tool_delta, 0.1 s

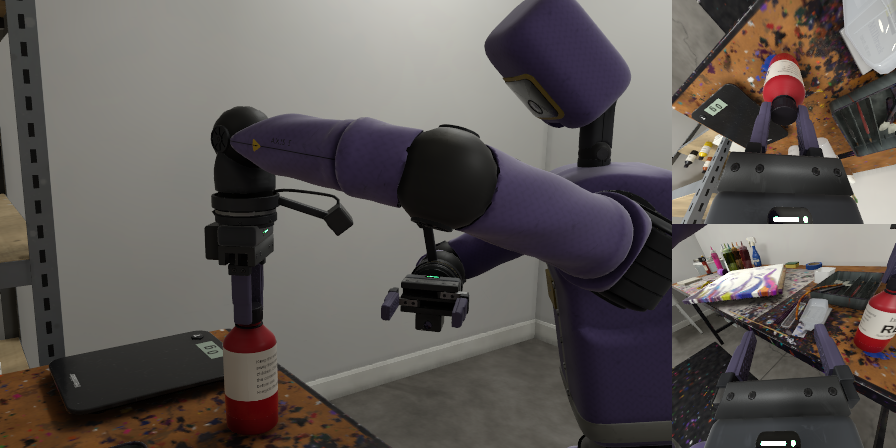R 97 220 639, -29 0 -96, -96 0 29, 68. L -92 202 607, 0 100 0, -17 0 -98, 28. Camera 338, 0 18 98, 100 0 0

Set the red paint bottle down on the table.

R500500500500500500501 L500499500500500500520
